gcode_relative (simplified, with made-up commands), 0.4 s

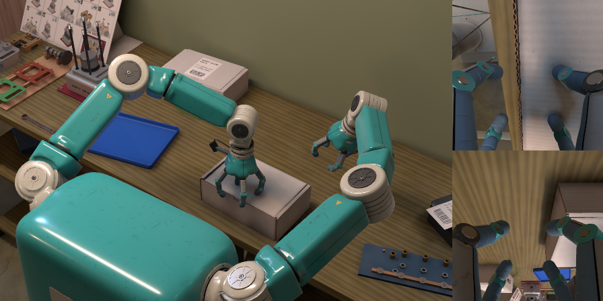R 620 -161 156, 5 42 -90, -65 70 29, 56, tips 0 -34 123, 35 0 123, 0 35 123, -35 0 123. L 428 -10 97, -8 -1 -100, 76 65 -7, 71, tips 0 42 123, 43 0 123, 0 -42 123, -43 0 123. Base. Camera -624 -695 1296, 63 43 -64, 56 -83 -1

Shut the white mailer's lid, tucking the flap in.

T1 G91 G1 X0.0 Y0.0 Z0.0 A0.0 B0.0 C0.0 S66.8
T1 M100 (thumb) 0.0 -8.4 2.0
T1 M100 (index) 12.4 0.0 2.1
T1 M100 (middle) 0.0 8.6 1.9
T1 M100 (ring) -13.3 0.0 1.5
T2 G91 G1 X-0.4 Y0.6 Z-0.3 A0.1 B0.4 C0.1 S71.2
T2 M100 (thumb) 0.0 0.7 1.0
T2 M100 (ring) 1.5 0.0 -0.5
